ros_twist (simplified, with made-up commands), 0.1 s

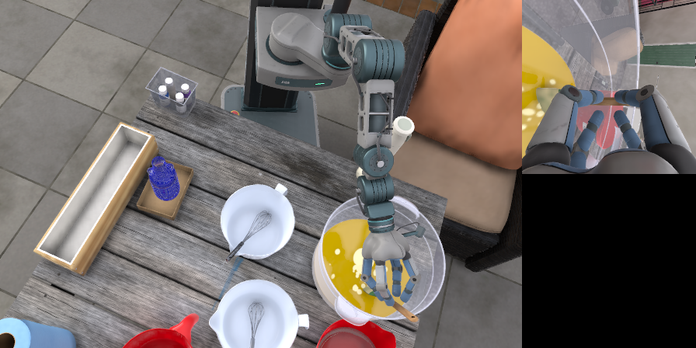R 840 202 907, 87 20 -46, 47 -62 63, 33, tips 0 -26 157, 26 0 157, 0 26 157, -26 0 157. Camera 988 -197 1909, -42 8 -91, 2 100 8

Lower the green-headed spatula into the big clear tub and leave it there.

twist: {linear: {x: -0.068, y: -0.016, z: 0.039}, angular: {x: 0.00, y: 0.00, z: 0.00}}
gripper: {position: 0.050}
thumb: {thumb_x: 0.000, thumb_y: -0.132, thumb_z: 0.000}
index: {index_x: 0.111, index_y: 0.000, index_z: -0.001}
middle: {middle_x: 0.000, middle_y: 0.121, middle_z: -0.005}
ring: {ring_x: -0.118, ring_y: 0.000, ring_z: 0.000}
